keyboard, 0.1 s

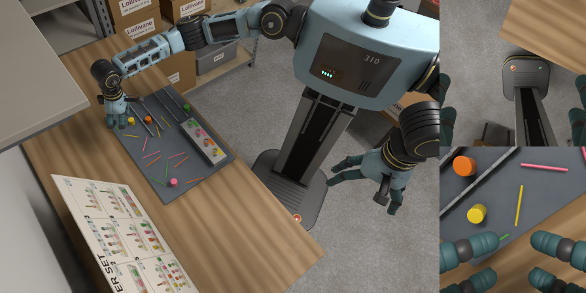R -305 871 641, -2 100 0, 0 0 -100, 23, tips 19 -18 109, 19 21 109, -19 21 109, -19 -22 109. L 332 594 271, 0 100 0, -88 0 48, 112, tips 19 66 131, 19 -66 131, -19 -66 131, -19 66 131. Base. Camera 965, 3 85 53, 100 -4 0

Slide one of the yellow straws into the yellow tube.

R> a4 f12 s1 x7 index 0 -1 1 middle 0 -1 1 ring 0 4 1
